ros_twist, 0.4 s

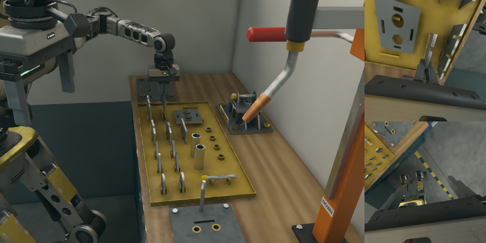R 350 -257 395, 0 0 -100, 0 -100 0, 110. L 314 444 72, 0 0 -100, -90 -43 0, 6. Base. Camera 683 -681 653, -22 84 -50, 96 27 4

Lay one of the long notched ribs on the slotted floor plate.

right_twist: {linear: {x: 0.000, y: 0.000, z: 0.000}, angular: {x: 0.00, y: 0.00, z: 0.00}}
right_gripper: {position: 0.110}
left_twist: {linear: {x: -0.091, y: 0.244, z: 0.000}, angular: {x: -0.01, y: 0.00, z: -0.04}}
left_gripper: {position: 0.000}
cmd_vel: {linear: {x: 0.000, y: 0.000}, angular: {z: 0.000}}
